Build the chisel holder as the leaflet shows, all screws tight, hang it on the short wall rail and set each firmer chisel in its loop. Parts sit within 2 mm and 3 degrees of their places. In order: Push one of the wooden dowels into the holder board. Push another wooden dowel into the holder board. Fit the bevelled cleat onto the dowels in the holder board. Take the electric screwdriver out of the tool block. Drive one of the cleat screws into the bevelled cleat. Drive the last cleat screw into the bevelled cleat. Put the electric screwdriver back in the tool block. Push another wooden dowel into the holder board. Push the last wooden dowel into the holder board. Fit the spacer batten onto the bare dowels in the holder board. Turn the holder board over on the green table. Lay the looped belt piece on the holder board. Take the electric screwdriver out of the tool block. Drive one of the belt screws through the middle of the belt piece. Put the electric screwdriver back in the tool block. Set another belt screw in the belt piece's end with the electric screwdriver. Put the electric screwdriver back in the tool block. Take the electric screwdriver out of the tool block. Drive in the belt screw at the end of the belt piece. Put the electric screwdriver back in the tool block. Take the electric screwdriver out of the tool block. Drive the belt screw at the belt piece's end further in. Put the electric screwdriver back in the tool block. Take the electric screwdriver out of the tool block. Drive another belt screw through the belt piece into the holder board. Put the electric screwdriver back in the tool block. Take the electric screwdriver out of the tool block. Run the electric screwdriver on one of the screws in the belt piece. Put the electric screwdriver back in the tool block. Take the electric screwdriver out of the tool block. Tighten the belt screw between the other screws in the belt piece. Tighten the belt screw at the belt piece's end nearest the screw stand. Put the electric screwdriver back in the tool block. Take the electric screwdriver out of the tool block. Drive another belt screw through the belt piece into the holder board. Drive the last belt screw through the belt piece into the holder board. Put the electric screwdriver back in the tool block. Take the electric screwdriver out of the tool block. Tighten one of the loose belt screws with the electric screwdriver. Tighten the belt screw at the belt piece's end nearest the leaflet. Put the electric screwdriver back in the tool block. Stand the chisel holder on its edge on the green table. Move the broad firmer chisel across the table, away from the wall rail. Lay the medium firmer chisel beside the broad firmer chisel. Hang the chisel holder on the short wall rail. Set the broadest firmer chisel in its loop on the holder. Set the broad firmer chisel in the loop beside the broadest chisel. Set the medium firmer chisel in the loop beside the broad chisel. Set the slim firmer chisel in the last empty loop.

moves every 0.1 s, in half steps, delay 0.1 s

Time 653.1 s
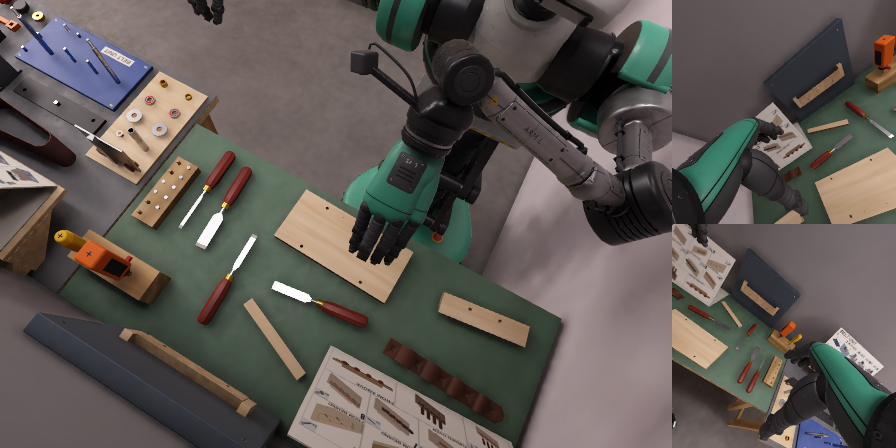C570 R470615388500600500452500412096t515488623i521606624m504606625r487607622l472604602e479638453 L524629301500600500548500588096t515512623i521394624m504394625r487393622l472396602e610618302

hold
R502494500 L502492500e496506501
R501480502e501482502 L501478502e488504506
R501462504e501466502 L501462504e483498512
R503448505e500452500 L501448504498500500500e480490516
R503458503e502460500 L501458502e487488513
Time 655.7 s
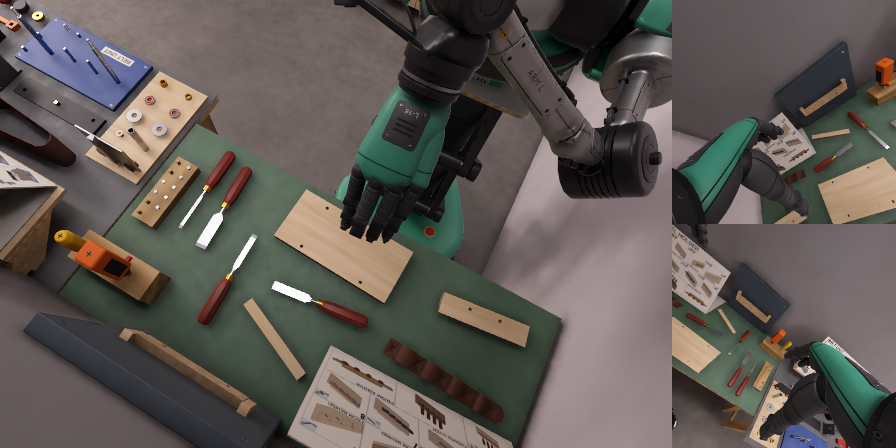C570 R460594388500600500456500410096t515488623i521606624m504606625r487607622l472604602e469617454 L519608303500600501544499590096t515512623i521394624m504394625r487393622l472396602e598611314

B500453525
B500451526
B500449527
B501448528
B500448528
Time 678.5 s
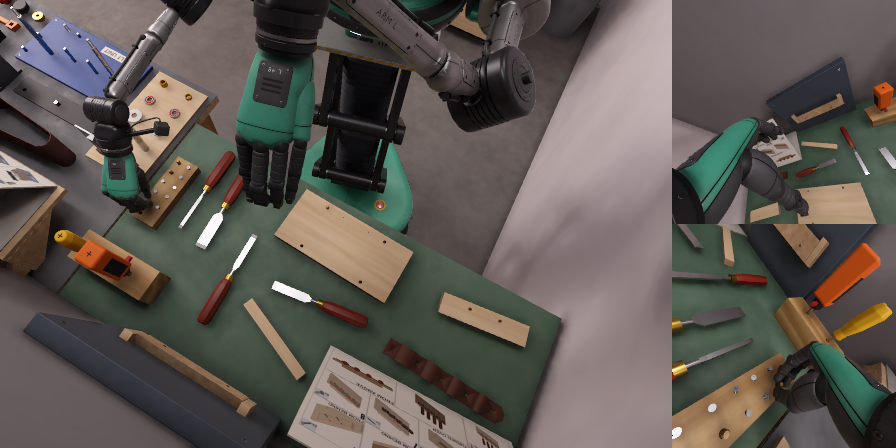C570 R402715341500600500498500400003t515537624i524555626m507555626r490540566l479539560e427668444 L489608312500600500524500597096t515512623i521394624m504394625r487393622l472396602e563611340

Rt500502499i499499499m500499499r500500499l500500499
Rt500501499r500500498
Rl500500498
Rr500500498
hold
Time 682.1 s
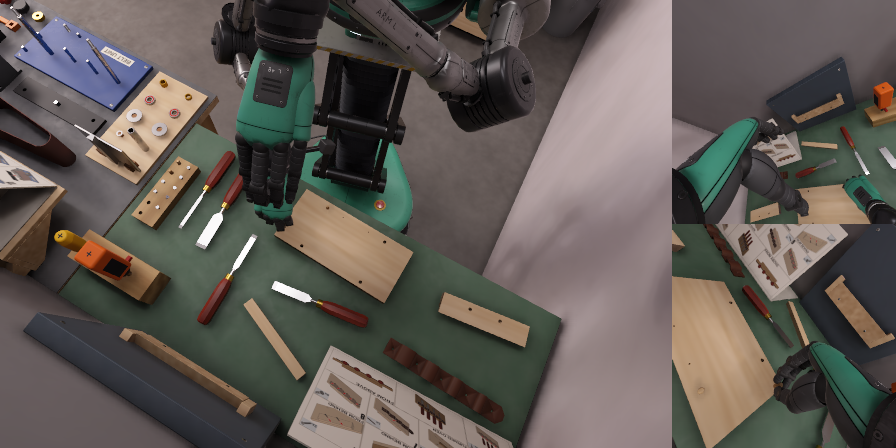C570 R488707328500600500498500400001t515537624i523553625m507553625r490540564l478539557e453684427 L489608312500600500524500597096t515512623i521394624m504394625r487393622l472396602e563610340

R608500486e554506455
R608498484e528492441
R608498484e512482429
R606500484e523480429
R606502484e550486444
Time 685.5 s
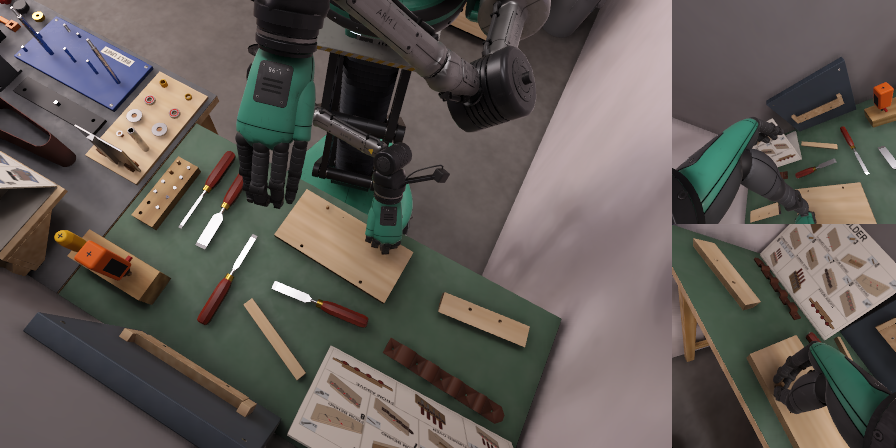C570 R542717319500600500498500400001t515537624i524553626m507552625r490540564l478539557e477679398 L489608312500600500524500597096t515512623i521394624m504394625r487393622l472396602e563611340

hold
hold
hold
Rt500501500
Rt500499500i500499500
Ri500501500m500501500
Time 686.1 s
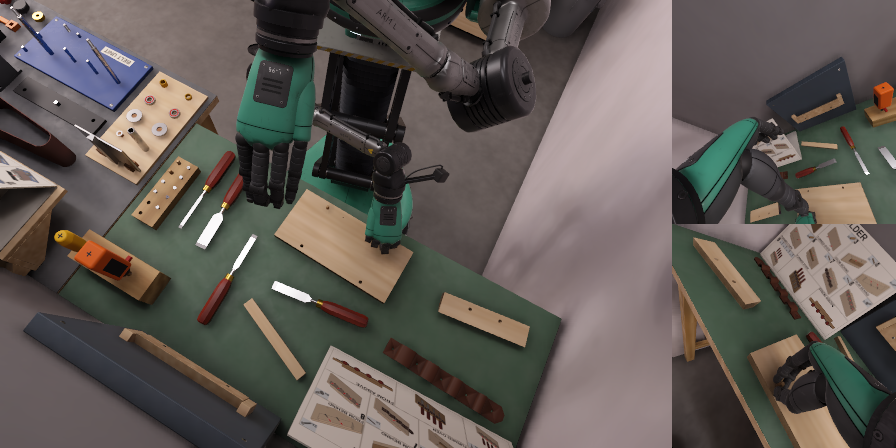C570 R542717319500600500498500400001t515537624i524554626m507552625r490540564l478539557e477679399 L489608312500600500524500597096t515512623i521394624m504394625r487393622l472396602e563611340

Rt500498500i500502500m500502500
Rt500498500i500503500m500503500
Rt500497500i500504500m500504500
Rt500492500i500510500m500511500r500500501l500500501
Rt500493500r500500502
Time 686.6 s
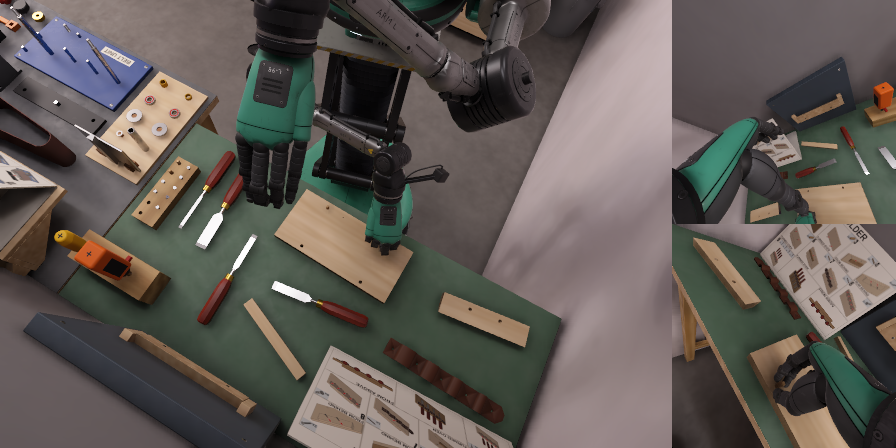C570 R542717319500600500498500400009t514533624i524557626m507557625r490540564l478539557e477679399 L489608312500600500524500597096t515512623i521394624m504394625r487393622l472396602e563611340

Rt500496500l500500502
hold
hold
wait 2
R493480515r500500501
R485464527
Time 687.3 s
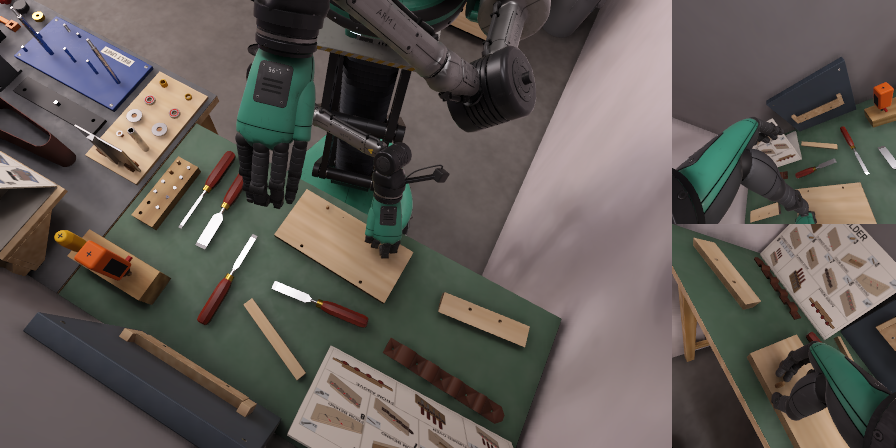C570 R542717319500600500498500400023t515528624i524565626m507565625r490540565l478539560e477679399 L489608312500600500524500597096t515512623i521394624m504394625r487393622l472396602e563611340

R488476524
R495498511
hold
hold
Ri500499499
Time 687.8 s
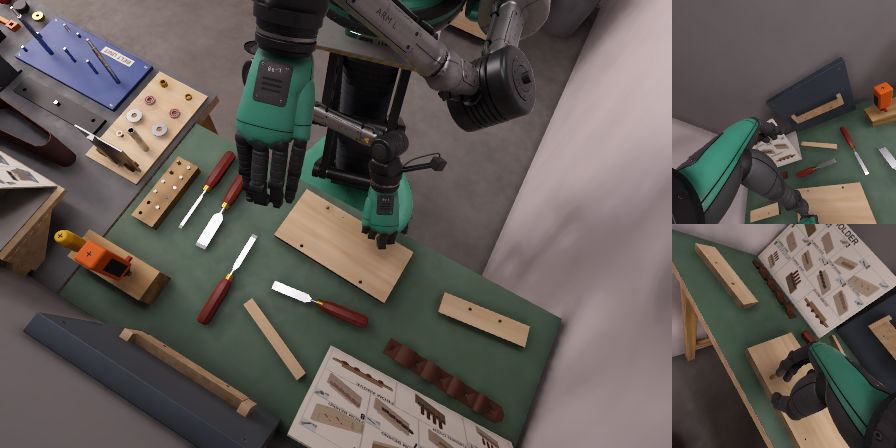C570 R540713323500600500498500400023t515528624i524566626m507565625r490540566l478539560e475680401 L489608312500600500524500597096t515512623i521394624m504394625r487393622l472396602e563611340

hold
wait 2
R500510502
R500518502i500498500
R500526502
R499530504
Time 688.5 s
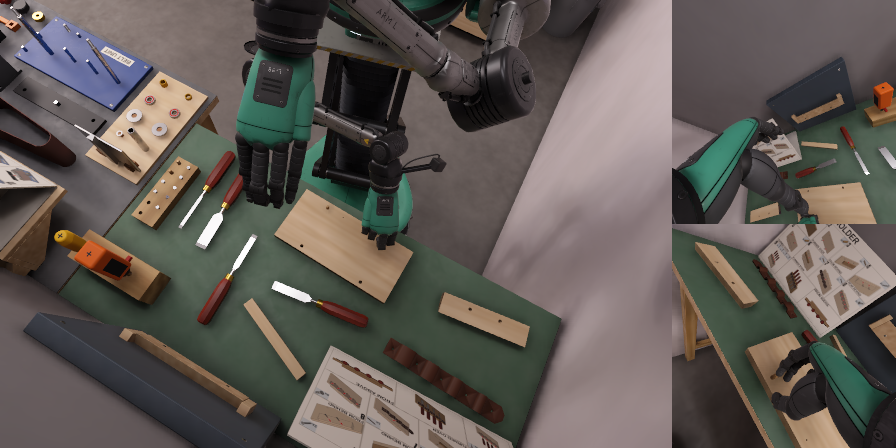C570 R540714322500600499498499400023t515528624i524566625m507565625r490540566l478539560e475680401 L489608312500600500524500597096t515512623i521394624m504394625r487393622l472396602e563611340

R499536504i500499501
R501540506
R500538508i500501501
hold
Ri501502502
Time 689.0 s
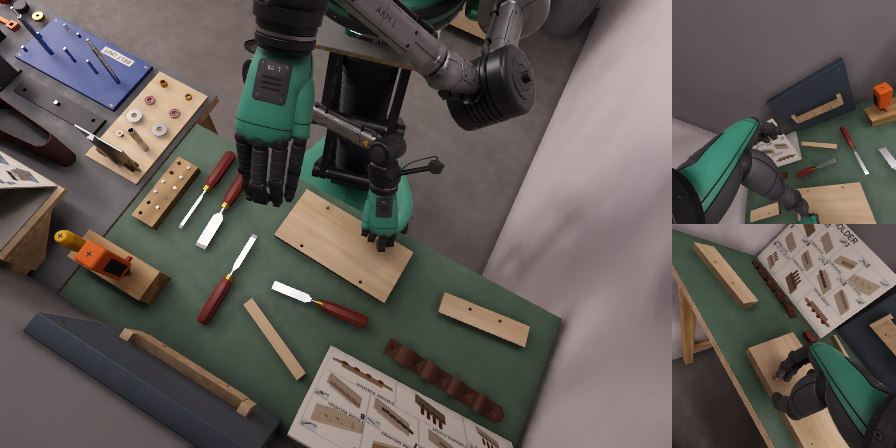C570 R540716322501600497498497400021t515528624i523563624m507565625r490540566l478539560e475681402 L489608313500600500524500597096t515512623i521394624m504394625r487393622l472396602e563611340

Ri501503502
R498528508t500502500i501505502m500497500
R498500508t501504500i501502501m500498500
R499472506t502515496i500495499m499493497r500500498l501500498
R500468502t503526490i498486496m499489495r500500497
R500478500t503527488i498485495m499487494l501500497
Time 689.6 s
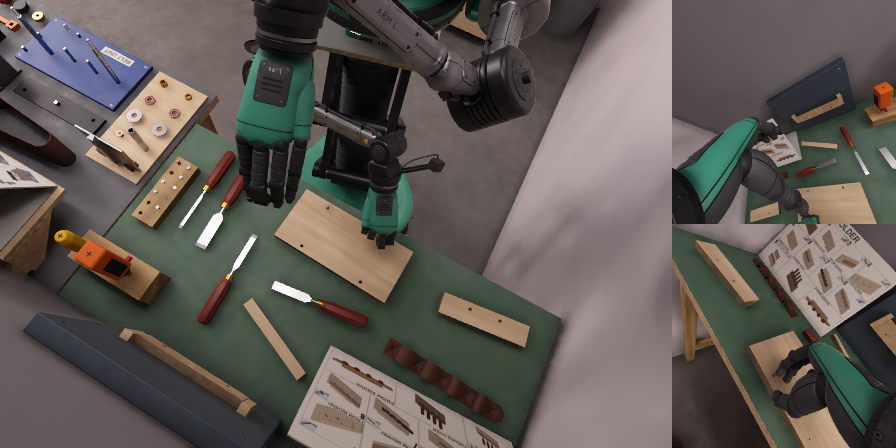C570 R540714323500600499498499400015t515534623i524564625m506562624r490540566l478539559e475681401 L489608312500600500524500597096t515512623i521394624m504394625r487393622l472396602e563611340

Rt501514494i499492497m500493497r500500497
Rt499485506i501506502m501507504r500500502l500500502
R496494499t498482507i501505503m501509505r500500502l500500502 L505506497t500498501i500502501m500503500r500503500l500502501
R482468498498500500500i501504502e483494494 L534530485t500492501i500508501m500508500r500509500l500506503e549512485
R459442499498502500500r499500501l500500501e467494492 L564558474500502502500t500489501i500511501m500512500r500512500l500508504e598520475
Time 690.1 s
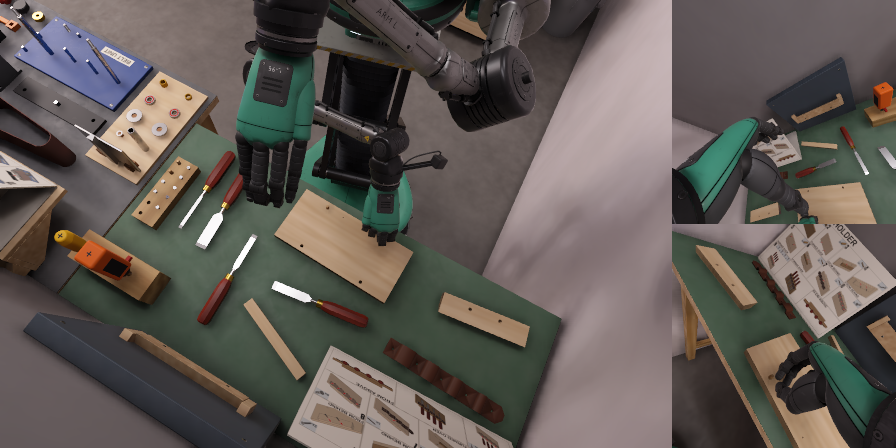C570 R540711323500600500498500400007t516539623i523561625m507559624r491540565l479539558e475680401 L489608312500600500524500597096t515512623i521395624m504394625r487394622l472396603e563611340

R430442500496504501500t500498500e448496504 L581574467501504502500t500493500i500505500m500511500r500510500e624520479
R405460501494504501500r500500501 L585578468t500495500i500504500m500505500r500505500l501505502e625518490
R391468501494504501500 L583576470502502500500t500496501m500501500r500502500e611526501
R387472503494504501500 L581576469502504500500t500486501i500508501m500503500r500501500l500502501e601542509
R387470501494504501500 L581574469t500499500i500499500m500501500
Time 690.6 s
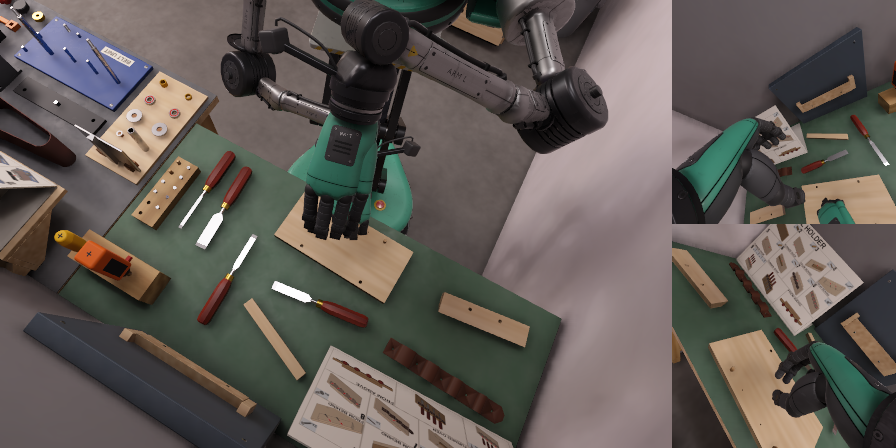C570 R521699323500600495495495400015t515532624i524562625m507562626r490540566l479539559e460679404 L508626304499600500526500596078t515500624i521406626m504407625r488407622l473406607e591616336

R387474499493504503500 L583578468501502502500t500494500i500502500m500502500
R388470497491504502500 L583574468500502502500t500506499i500499499m500499500
R387472501492504500500 L583574468500504502500
R387470503494504501500 L583574468
R387472503494504501500 L583574468502502500500
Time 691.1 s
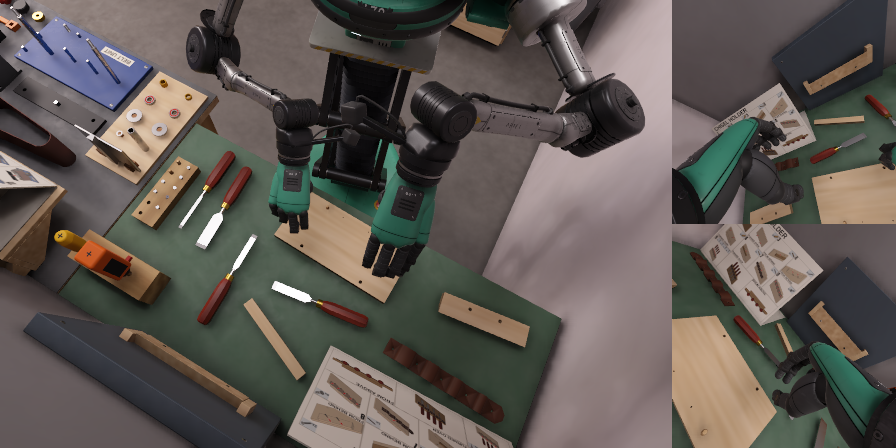C570 R491692323499599488492488401015t515532624i524562625m507562626r490540566l479539559e441676415 L529646296497600501530500596073t515497624i521409625m504408625r488407622l472407608e615628343

R387472501493504503500e434460546 L581572469502504500500
R387472499491504502500e438454547 L581574467
R387470499492504500500 L583576468500502502500
R387470499494504501500 L583576470500502502500
R387470499494504501500 L583576470500504502500
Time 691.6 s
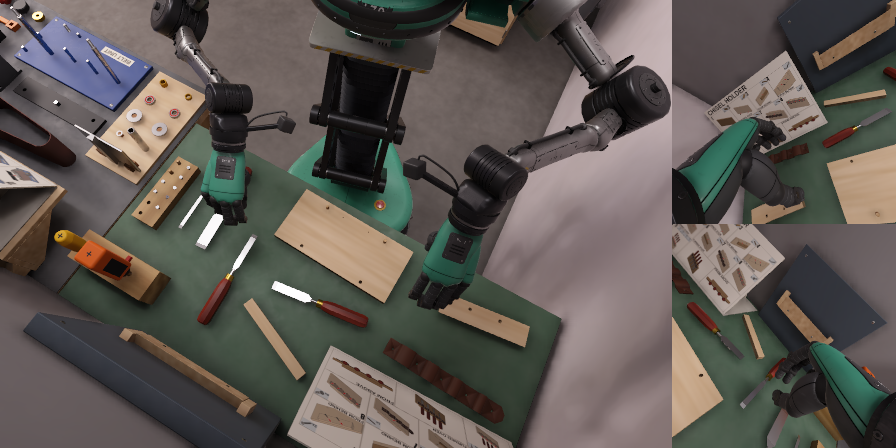C570 R461684323498598481489481402015t515532624i524562625m507562626r490540566l479539559e425665427 L551665288496600502532499595075t515498624i521408625m504408625r488407622l472407608e632633355

R387470499492506500500 L583576468
R387470501492506500500 L583574468500502502500
R395472500493504503500 L583574470500502502500
R432482501496502501500 L583574468500502502500
L581574467500502502500
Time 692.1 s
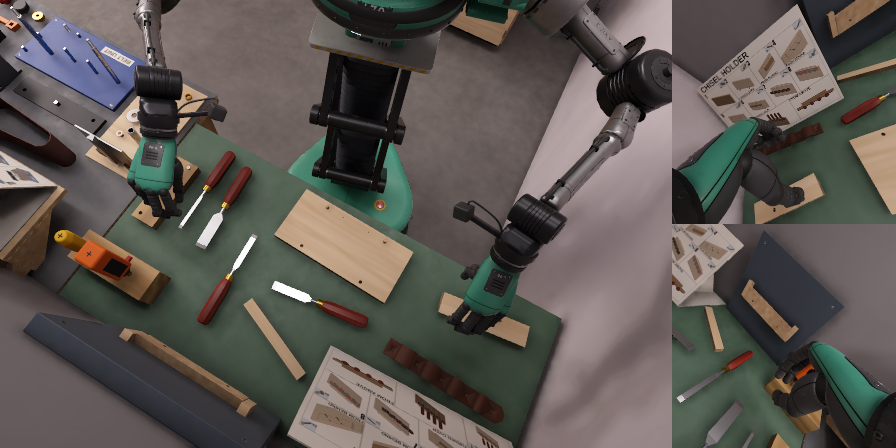C570 R432676322496597475485475404015t515532624i524562625m507562626r490540566l479539559e415653438 L572685279495600502535500594075t515498624i521408625m504408625r488407622l472407608e641635364

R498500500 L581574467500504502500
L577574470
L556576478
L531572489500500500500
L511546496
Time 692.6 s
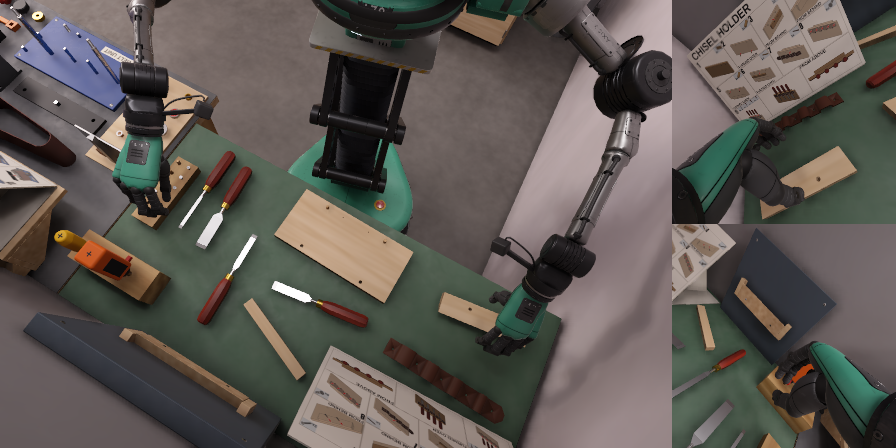C570 R429675322496597474485474405015t515532624i524562625m507562626r490540566l479539559e415652439 L592705271494600502537500593075t515498624i521408625m504408625r488407622l472407608e641639366

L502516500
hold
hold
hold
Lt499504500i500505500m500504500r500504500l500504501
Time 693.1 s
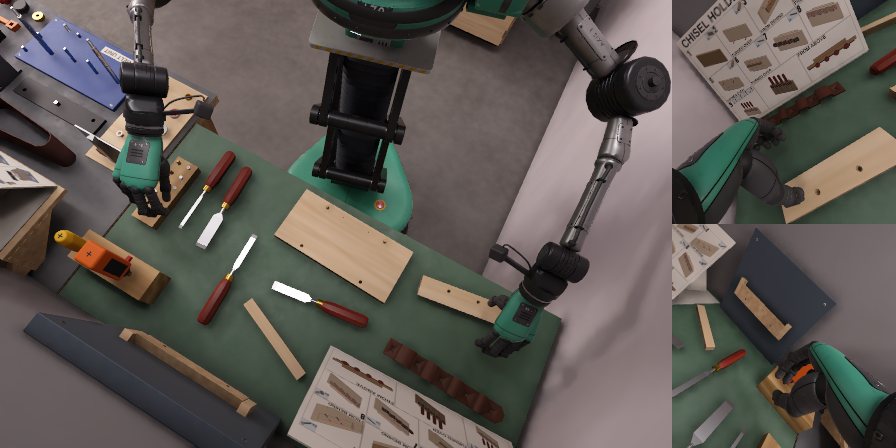C570 R429675322496597475485474405015t515532624i524562625m507562626r490540566l479539559e415652439 L593711271494600502537500593075t515498624i521408625m504408625r488408622l472407608e640641366

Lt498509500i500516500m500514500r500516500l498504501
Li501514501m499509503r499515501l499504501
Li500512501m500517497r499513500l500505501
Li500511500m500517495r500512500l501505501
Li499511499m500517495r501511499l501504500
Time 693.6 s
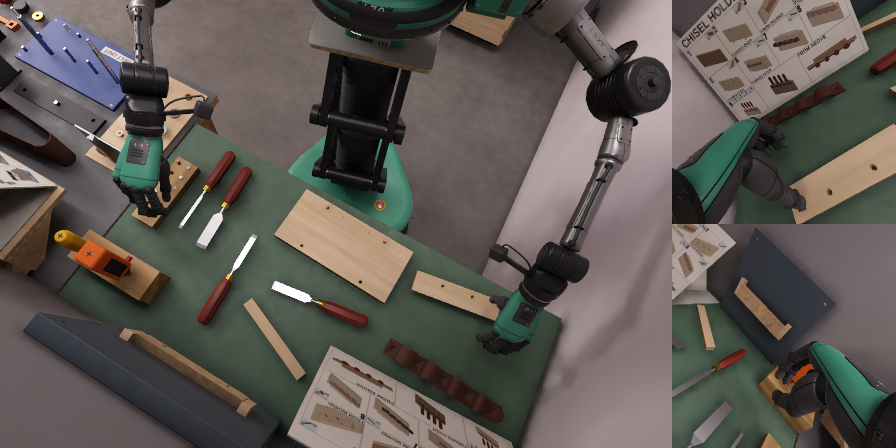C570 R429675322496597475485474405015t515532624i524562625m507562626r490540566l479539559e415652439 L593711271494600502537500593070t513507624i522424626m504422626r487424622l471412609e640641366

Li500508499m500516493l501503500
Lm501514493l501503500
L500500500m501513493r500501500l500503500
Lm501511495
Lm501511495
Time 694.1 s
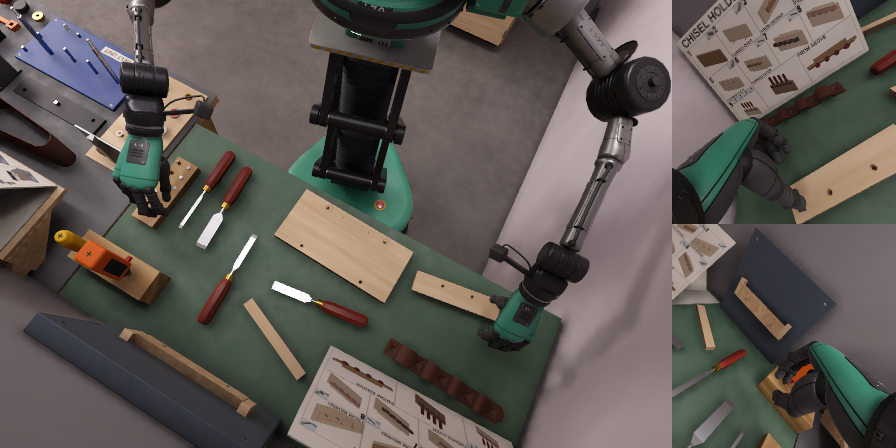C570 R429675322496597475485474405015t515532624i524562625m507562626r490540566l479539559e415652439 L593711271494600502537500593051t513508624i521435625m505448615r488434621l472419610e640641366

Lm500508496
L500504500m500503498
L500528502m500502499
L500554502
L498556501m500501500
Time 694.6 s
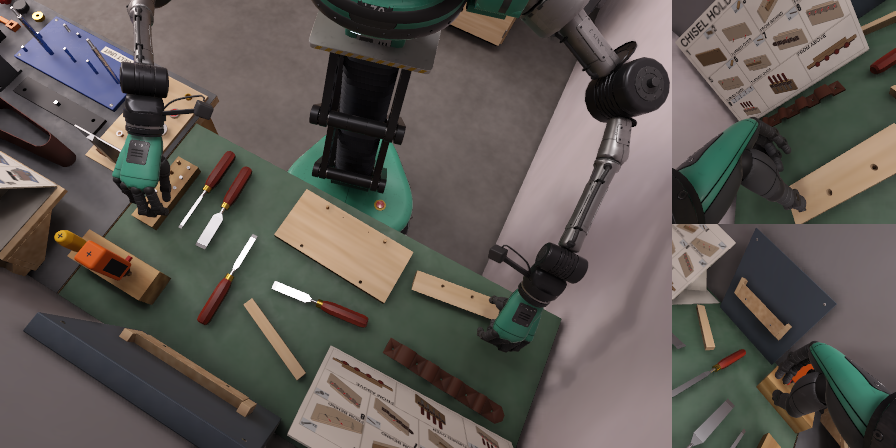C570 R429675322496597475485474405015t515532624i524562625m507562626r490540566l479539559e415652439 L593713271494600502537500593045t513508624i521435625m505459610r488435621l472420609e639642366

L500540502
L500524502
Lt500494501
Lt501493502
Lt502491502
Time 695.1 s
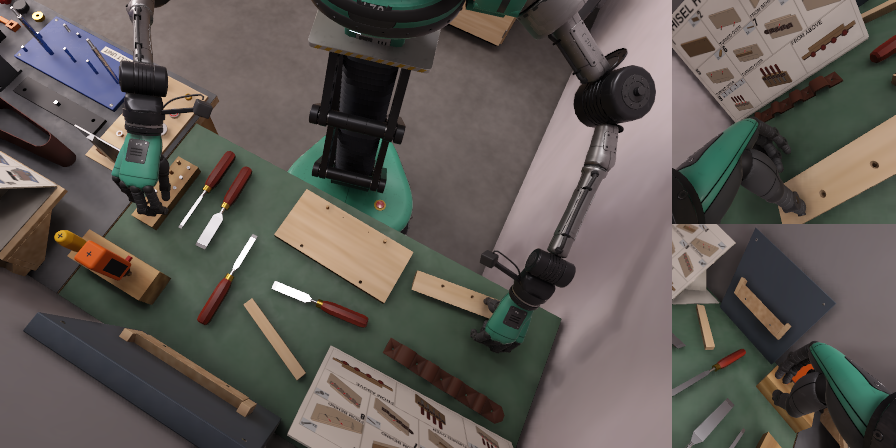C570 R429675323496597474485474405015t515532624i524562625m507562626r490540566l479539559e415652439 L592719271494600503537499593048t511511623i521435625m505460610r488435621l472420609e637645365

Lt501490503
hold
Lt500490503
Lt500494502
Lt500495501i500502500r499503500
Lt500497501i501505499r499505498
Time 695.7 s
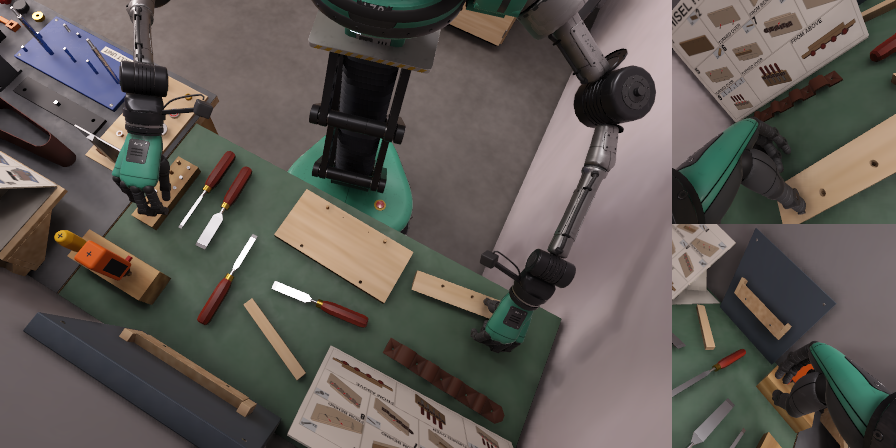C570 R429675323496597474485474405015t515532624i524562625m507562626r490540566l479539559e415652439 L593719271494600504537498593046t512509624i521435625m505460610r488435621l472420609e636645364

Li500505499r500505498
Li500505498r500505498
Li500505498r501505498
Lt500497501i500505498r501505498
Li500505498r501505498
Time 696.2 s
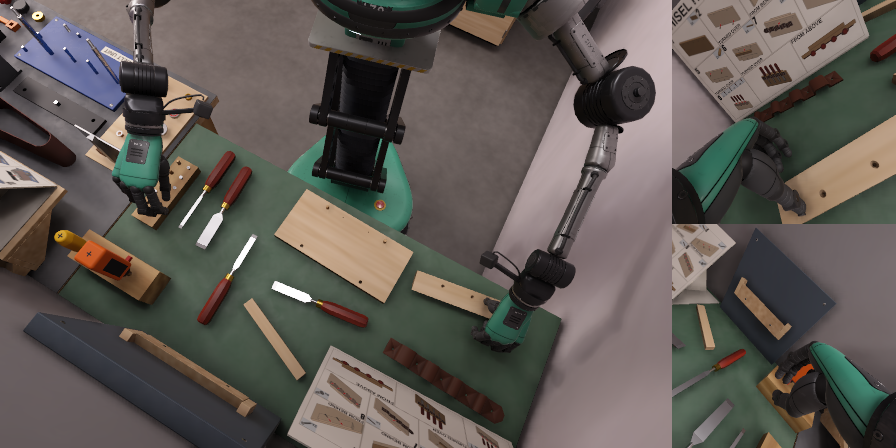C570 R429675323496597474485474405015t515532624i524562625m507562626r490540566l479539559e415652439 L593719271494600504537498593044t512511623i522443623m505460610r487442619l472420609e636645364

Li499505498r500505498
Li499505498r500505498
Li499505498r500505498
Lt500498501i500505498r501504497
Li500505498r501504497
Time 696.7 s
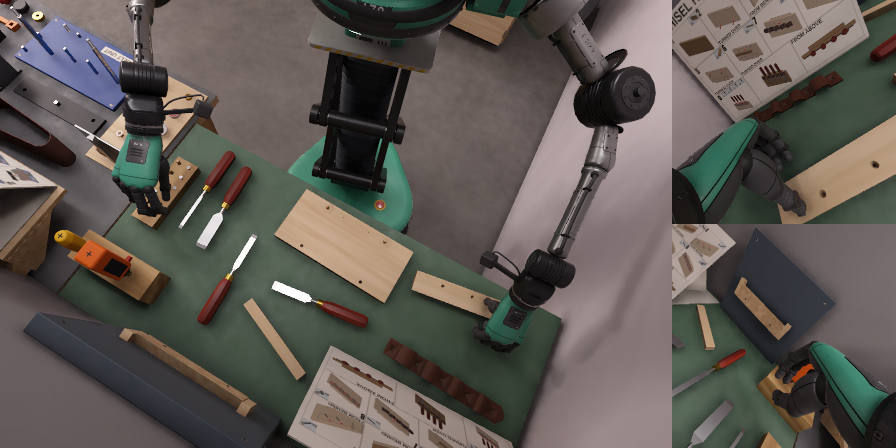C570 R429675323496597474485474405015t515532624i524562625m507562626r490540566l479539559e415652439 L593719271494600504537499593041t512511623i521451620m505460610r488450616l472420609e636645364

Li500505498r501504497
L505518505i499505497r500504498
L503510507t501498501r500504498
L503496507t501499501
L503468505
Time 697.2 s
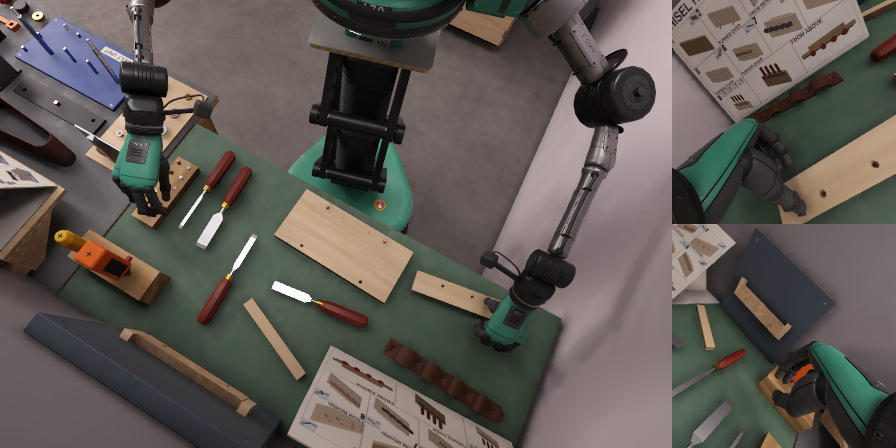C570 R429675323496597474485474405015t515532624i524562625m507562626r490540566l479539559e415652439 L593719271494600504537498593036t512511623i520458616m505460610r489457611l472420609e637645365

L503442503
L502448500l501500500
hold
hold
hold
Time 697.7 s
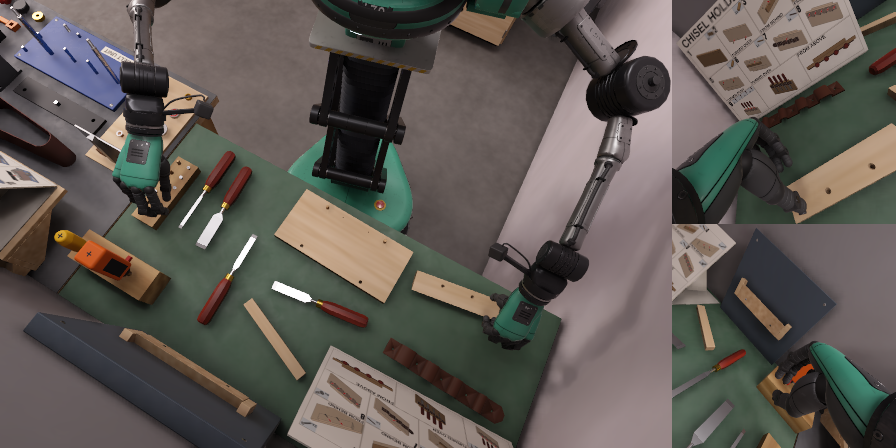C570 R429675323496597474485474405015t515532624i524562625m507562626r490540566l479539559e415652439 L593711272494600502537500593036t513510623i520459616m505460610r489458611l472420609e640641366

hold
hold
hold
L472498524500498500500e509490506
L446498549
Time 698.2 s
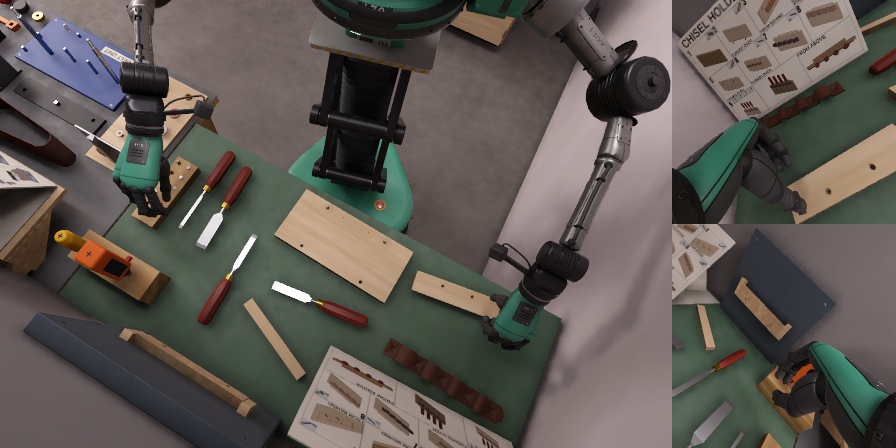C570 R429675322496597475485474405015t515532624i524562625m507562626r490540566l479539559e415652439 L593711272494600502537500593036t513510623i520459616m505460610r489458611l472420609e640641366

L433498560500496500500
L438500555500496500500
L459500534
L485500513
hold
